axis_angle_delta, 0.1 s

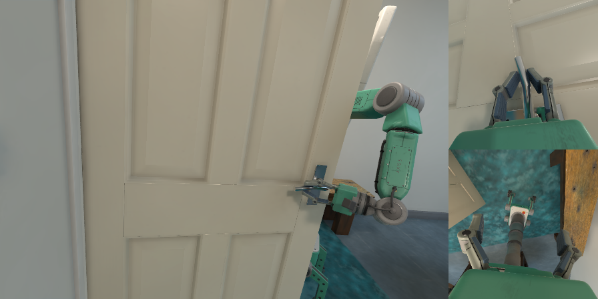R 401 20 1202, 0 0 -100, 0 -100 0, 116. L 24 742 1021, 99 -13 -2, 2 -3 100, 17. Base. Camera 54 1484 1310, 31 -91 -28, -92 -36 13

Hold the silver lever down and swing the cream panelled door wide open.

right position: 0.0 0.0 0.0; rotation: -0.85 0.52 -0.01 0.1
left position: -1.6 2.9 -0.1; rotation: 0.49 0.26 0.83 0.7; gripper: 0.0
base: 0.0 0.0 0.0
